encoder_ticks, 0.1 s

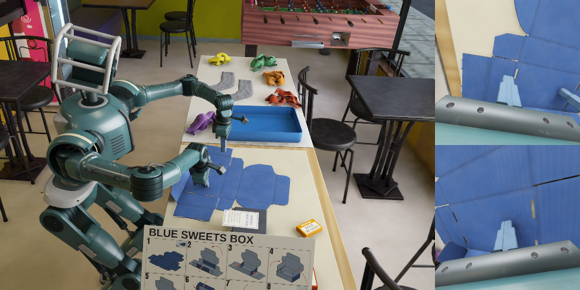R joints 99 27 -105 105 -87 56 -99, 440 -1 28, 11 34 -93, -4 -94 -35, 0. L joints 88 43 -80 98 91 -94 51, 484 182 78, 4 -7 -100, -7 -100 6, 0. Torso joints 270. Base. Camera 626 -1171 964, -10 84 -54, 99 14 3
3178,2355,849,3247,1063,2687,917,0,3052,2540,1132,3163,3078,977,2624,0,270,0,0,2048

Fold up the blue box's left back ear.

3171,2350,843,3243,1057,2682,919,0,3053,2515,1101,3015,3057,975,2501,0,267,0,0,2048
